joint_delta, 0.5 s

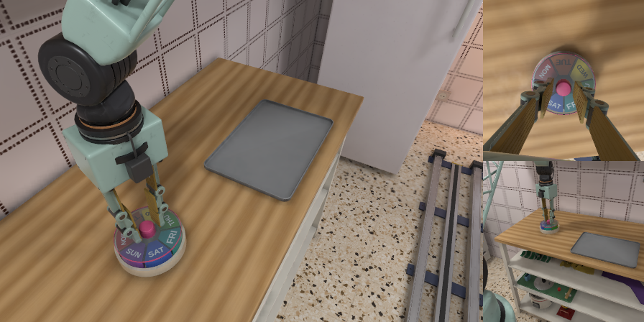R joints -14 47 93 0 41 29, 850 205 86, 0 0 -100, -26 -96 0, 41. Torso joints 160. Camera 508 444 611, 34 -64 -69, -88 -48 1

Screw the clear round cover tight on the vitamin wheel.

R501500500502500051500
